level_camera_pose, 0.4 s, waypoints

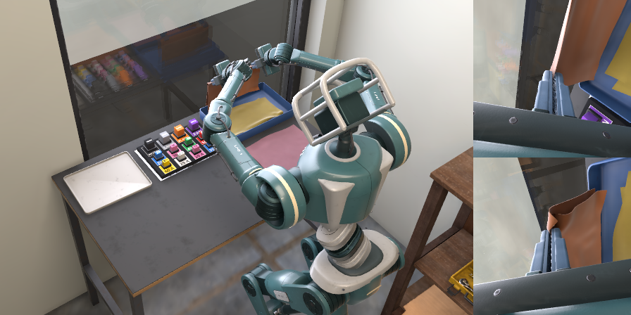R 114 1325 1868, -45 67 59, 40 74 -54, 2. L -40 1322 1752, -45 67 59, 40 74 -54, 2. Base. Camera 1493, 2 70 71, 100 -3 0
R528831717455567559540574446002 L490831688455567559540574446002 B500500500

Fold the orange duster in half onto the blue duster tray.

R528831717455567559539575446000 L490831688455567559540575447000
